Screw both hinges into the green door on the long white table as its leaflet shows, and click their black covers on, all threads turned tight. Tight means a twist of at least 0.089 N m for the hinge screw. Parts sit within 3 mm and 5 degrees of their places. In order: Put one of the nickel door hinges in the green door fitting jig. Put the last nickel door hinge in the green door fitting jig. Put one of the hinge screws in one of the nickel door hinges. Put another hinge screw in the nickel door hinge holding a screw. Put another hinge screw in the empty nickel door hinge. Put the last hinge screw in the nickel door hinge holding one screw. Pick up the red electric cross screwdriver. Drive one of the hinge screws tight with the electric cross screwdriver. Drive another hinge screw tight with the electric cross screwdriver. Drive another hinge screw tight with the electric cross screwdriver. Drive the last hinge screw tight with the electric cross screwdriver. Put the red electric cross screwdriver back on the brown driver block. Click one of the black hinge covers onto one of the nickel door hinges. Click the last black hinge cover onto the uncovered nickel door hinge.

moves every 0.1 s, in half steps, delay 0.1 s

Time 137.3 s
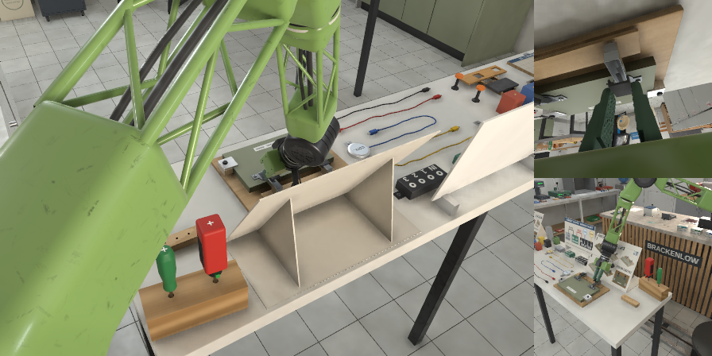C541 R508675459471582549414500449023e506520381

R499506502
R501512502
R501516502
R500514500
R500510500
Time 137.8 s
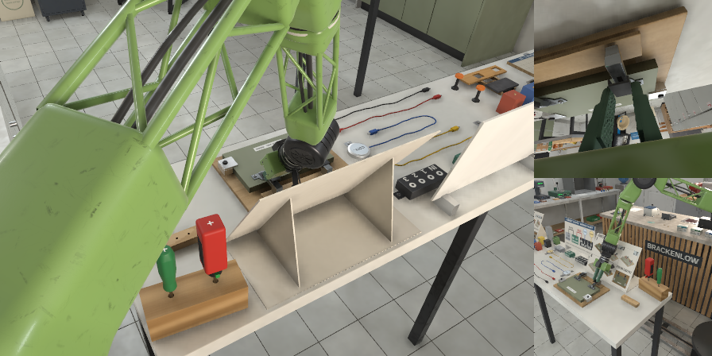C541 R508677460471582549414500449023e506522382

R500508500
hold
hold
hold
R498506501
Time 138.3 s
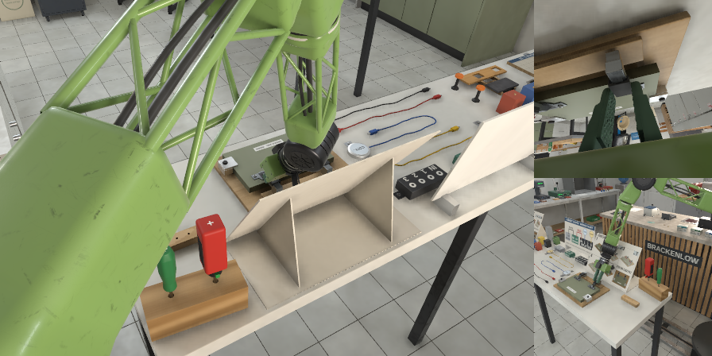C541 R508679460471582549414500449023e506523383

R499512502
R499514502
R499518504
R497524505
R496526507
